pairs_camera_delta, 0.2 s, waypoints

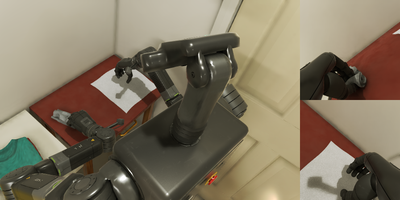R -131 -107 1187, -14 63 76, -80 -53 29, 38, tips 15 20 124, 21 73 126, 4 73 125, -13 74 122, -27 75 109. L -308 93 1044, -52 21 83, 53 84 12, 7, tips 15 -34 125, 22 -57 126, 4 -56 126, -13 -54 122, -28 -56 110. Base. Camera 1699, 14 -63 -76

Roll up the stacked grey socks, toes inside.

R: position x=+0 y=+0 z=+0 grip=-1 thumb thumb_x=+0 thumb_y=+0 thumb_z=+0 index index_x=+0 index_y=+0 index_z=+0 middle middle_x=+0 middle_y=+1 middle_z=+1 ring ring_x=+0 ring_y=+0 ring_z=+0 little little_x=+0 little_y=+0 little_z=+0 | L: position x=-1 y=+2 z=+2 rotation rx=+0.9 ry=-0.3 rz=+0.4 grip=-7 thumb thumb_x=+0 thumb_y=+0 thumb_z=-1 index index_x=+0 index_y=+6 index_z=-1 middle middle_x=+0 middle_y=+7 middle_z=-1 ring ring_x=+0 ring_y=+5 ring_z=+0 little little_x=+1 little_y=+6 little_z=+0 | base forward=+0 left=+0 turn_left=+0.0
